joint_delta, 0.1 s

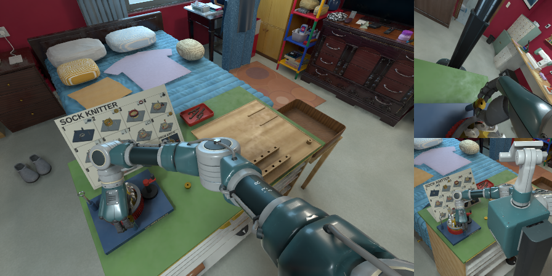R joints 64 0 -88 56 101 -91 -114, 447 117 105, 0 1 -100, -98 21 0, 18, tips 16 30 124, 24 64 125, 6 62 125, -10 43 56, -22 42 51. Torso joints 805. Base. Head -20 47. Camera 129 -28 746, 64 -23 -73, -34 -94 0

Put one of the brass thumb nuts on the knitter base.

R499500500499499500499486t502517495i499492498m499491496r500499500l501500500 B500500500
